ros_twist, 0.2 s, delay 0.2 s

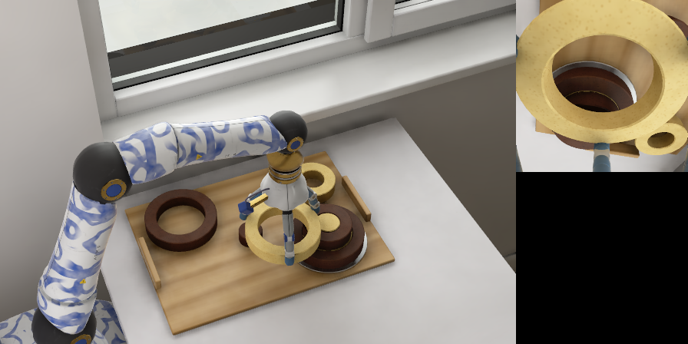R 505 -44 108, 0 0 -100, 46 89 0, 142, tips 0 -79 147, 71 40 147, -69 39 148. Base. Camera -134 -906 1379, 39 57 -72, 82 -57 -1

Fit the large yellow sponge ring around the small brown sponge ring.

twist: {linear: {x: 0.172, y: -0.034, z: -0.007}, angular: {x: 0.00, y: 0.00, z: 0.00}}
gripper: {position: 0.129}
thumb: {thumb_x: 0.000, thumb_y: 0.000, thumb_z: 0.000}
index: {index_x: 0.006, index_y: -0.007, index_z: 0.000}
middle: {middle_x: -0.005, middle_y: -0.004, middle_z: -0.001}
cmd_vel: {linear: {x: 0.000, y: 0.000}, angular: {z: 0.00}}
